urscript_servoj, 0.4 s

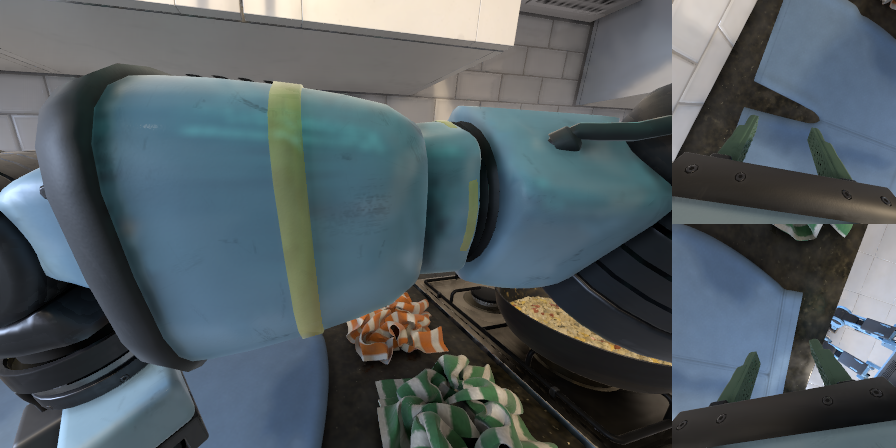R joints 158 -11 -92 83 120 -96 139, 371 115 1048, 12 -17 -98, -73 -69 3, 65. L joints 139 35 -82 39 101 -101 -53, 673 364 1072, 16 -29 -94, -88 -48 0, 65. Torso joints 335. Base. Head 0 15. Camera 231 -1 1284, 97 0 -26, 0 -100 0
servoj([2.7623, -0.1967, -1.6012, 1.4507, 2.0930, -1.6769, 2.4213]) # right
rq_move(104) # right
servoj([2.4251, 0.6092, -1.4289, 0.6856, 1.7713, -1.7574, -0.9170]) # left
rq_move(104) # left
set_torso([0.335])
set_base([0.000, 0.000, 0.0000])
set_head([0.0006, 0.2619])

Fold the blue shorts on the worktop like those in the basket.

servoj([2.7630, -0.1975, -1.6008, 1.4506, 2.0933, -1.6773, 2.4220]) # right
servoj([2.4251, 0.6113, -1.4284, 0.6889, 1.7718, -1.7573, -0.9156]) # left
set_base([-0.013, 0.057, 0.0001])
